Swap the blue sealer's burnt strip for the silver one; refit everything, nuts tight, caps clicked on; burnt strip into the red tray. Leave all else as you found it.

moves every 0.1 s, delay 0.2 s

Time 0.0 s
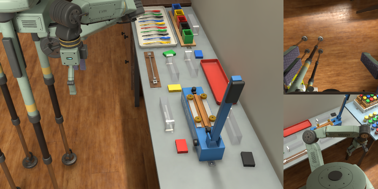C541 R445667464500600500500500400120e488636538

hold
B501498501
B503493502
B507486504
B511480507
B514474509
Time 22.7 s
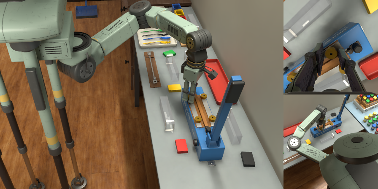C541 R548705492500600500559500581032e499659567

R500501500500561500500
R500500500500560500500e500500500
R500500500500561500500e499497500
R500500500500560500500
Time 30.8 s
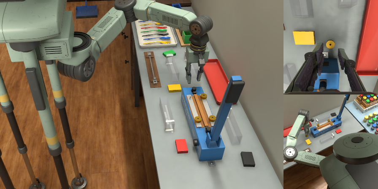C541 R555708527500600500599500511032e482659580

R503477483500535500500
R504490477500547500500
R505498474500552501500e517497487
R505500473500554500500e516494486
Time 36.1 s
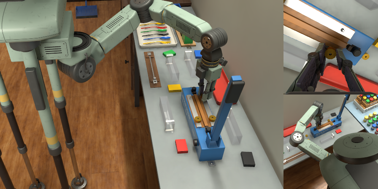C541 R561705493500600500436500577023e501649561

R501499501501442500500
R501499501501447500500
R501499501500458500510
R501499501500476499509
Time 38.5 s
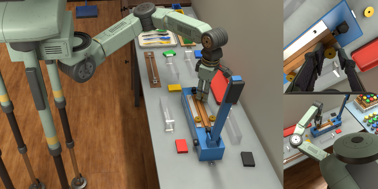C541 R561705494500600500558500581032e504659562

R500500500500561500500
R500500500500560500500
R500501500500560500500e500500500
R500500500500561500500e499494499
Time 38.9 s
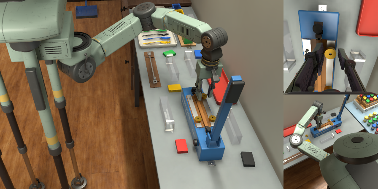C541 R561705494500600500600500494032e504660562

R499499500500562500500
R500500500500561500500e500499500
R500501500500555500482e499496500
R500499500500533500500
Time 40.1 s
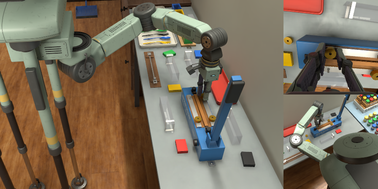C541 R561705493500600500526500403023e504658562

R500500501500438500500
R500500501500439500500
R500500501500439500500
R500500501500439500500
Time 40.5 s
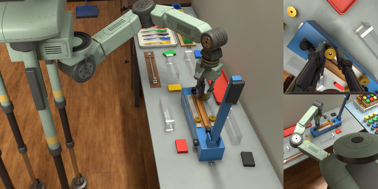C541 R561705493500600500583500444023e502654562

R500500501500438500500e497492499
R500500501500439500500e499496499
R500500500500438500500e500501500
R500500500500439500500e501502500
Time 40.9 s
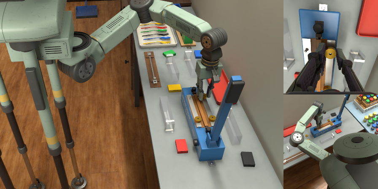C541 R561705493500600500591500541023e501649561

R500500500500440500500
R500500500500440500500e500500500
R500500500500439500500
R500500500500439500500e501503501
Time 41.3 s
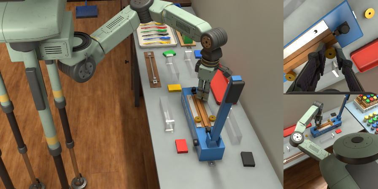C541 R561705494500600500536500593023e500648561

R501500500500438500500e501503501
R501500500500439500500
R501500500500438500500e499499500
R501500500500440499500e499500501
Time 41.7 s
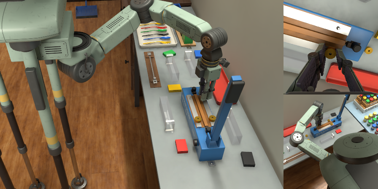C541 R561705493500600500451500587023e501649561

R501500501500440499500e501504501
R501500501500441500500e500500500
R501500501500446500510
R501500501500465500509
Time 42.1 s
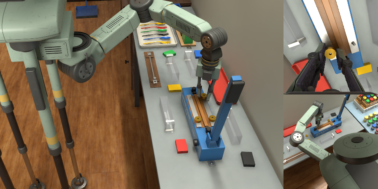C541 R561705493500600500401500514023e501649561

R501500501500487500500
hold
hold
hold
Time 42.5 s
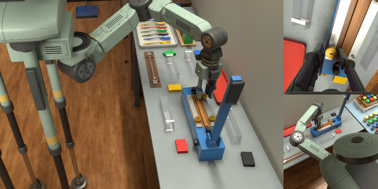C541 R561705494500600500407500463032e500646560

hold
hold
R500501499
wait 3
R500500500500523500500
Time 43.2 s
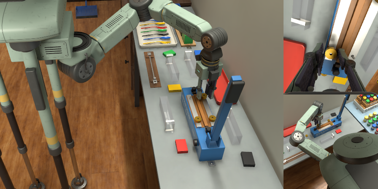C541 R561705493500600500407500464032e500646560

R500500500500547500500e505516503
R500500500500557500500
R500500500500560500500
R500499500500562499500
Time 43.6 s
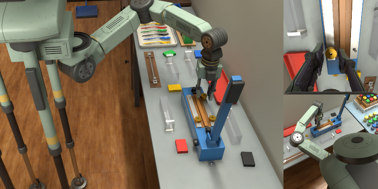C541 R561705493500600500401500517032e501651561

R500500500500562499500
R500500500500562500500
R500500500501562500500
R500500500501560500500e505515500
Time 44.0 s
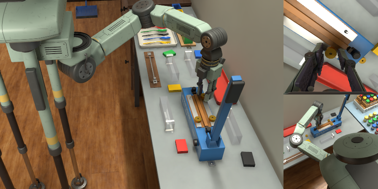C541 R561705493500600500443500582032e502655562

R499501500500561500500e501503500
R500501500500561500500
R500499500500561500500
R500500499500562500500e501502500
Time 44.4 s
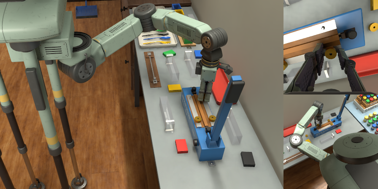C541 R561705494500600500538500593032e504659562

R500501500500561500500e498493500
R500500501500561500500
R500499500500561500500e501503500
R500500500500561500500e499496500
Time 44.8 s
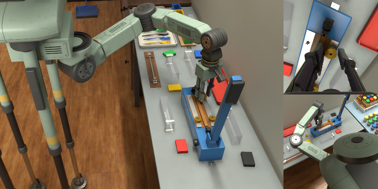C541 R561705493500600500596500528032e504660562

R500500500500560500500
R500500500500560500500
R500501500500561500500e499497500
R500500500500559500500
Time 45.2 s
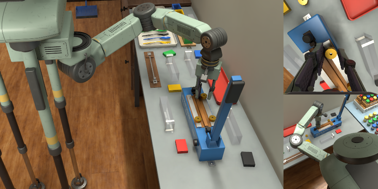C541 R561705493500600500581500442032e504661562

R500499500500555500482
R500500500500534500500
R500501500500514500500
R500500500
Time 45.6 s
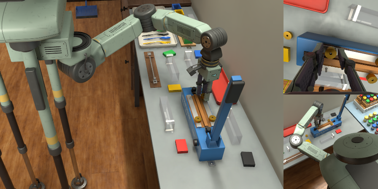C541 R561705493500600500523500403026e504661562

hold
hold
R500500501500495500500
R500500501500476500500
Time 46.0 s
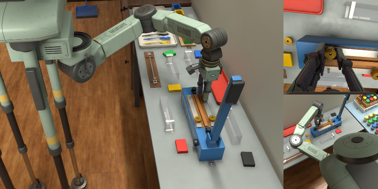C541 R561705493500600500520500402023e504661562

R500500501500455500500
R500500501500443500500
R499500501500440500500
R499500500500439500500e495482498
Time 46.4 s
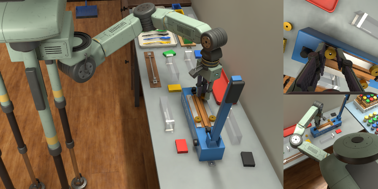C541 R561705493500600500560499420023e504659562

R499500500500439501500
R499500500500437501500
R499500500500438500500
R499500500500438500500e498492498
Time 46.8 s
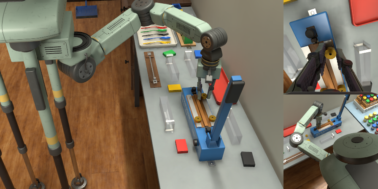C541 R561705493500600500600500508023e501651561

R499500500500439500500e500498499
R500500500500438500500
R500500500500440500500e501501500
R500500499500439500500
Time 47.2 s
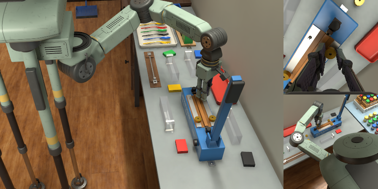C541 R561705494500600500565500576023e501649561

R500500499500438500500e502506501
R500500499500439500500
R500500500500440500500e500501500
R500500500500440500500e500502501
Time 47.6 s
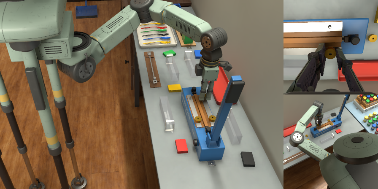C541 R561705493500600500470500595023e501648561

R501500500500439500500
R501500500500440500500e500500500
R501500500500439499500e500501500
R501500500500439500500
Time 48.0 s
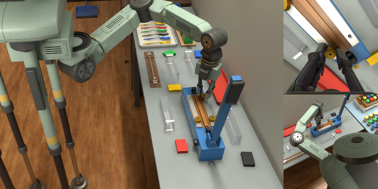C541 R561705493500600500407500538023e501648561

R501500500500446500510
R501500500500466499509
R500500500500487500500
hold
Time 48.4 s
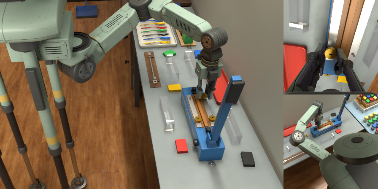C541 R561705493500600500405500468028e500645560

hold
hold
R500500500500525500500
R500500500500549500500
R500500500500560500500
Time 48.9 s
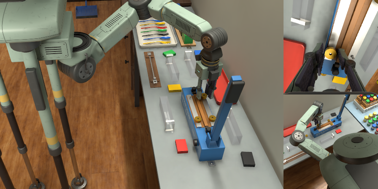C541 R561705493500600500407500463032e499644559

R500500500500559500500e506519504
R500500500500561500500
R501501500500561500500
R500500500500560499500
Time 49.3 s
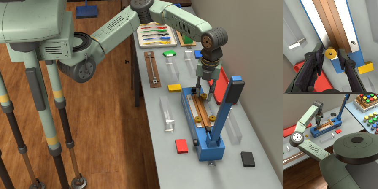C541 R561705493500600500408500540032e501651561

R500500500500561500500
R500500500500561500500
R500500500500562500500
R500500500500562500500e501503500
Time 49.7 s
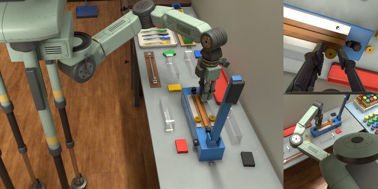C541 R561705493500600500473500596032e503657562

R500500500500562500500e500500500
R500500500500561500500
R500500500500560500500e500500500
R500500500500561500500e498494500
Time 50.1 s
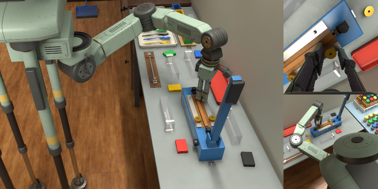C541 R561705493500600500568500573032e504660562

R500500500500562500500
R500500500500561500500
R500501500500560500500e499497500
R500500500500561500500
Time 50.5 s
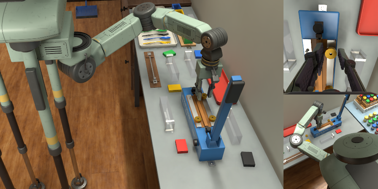C541 R561705493500600500600500493032e504661562

R500499500500561500500
R500500500500561500500e499497500
R500501500500555500482
R500499500500534500500e499497500
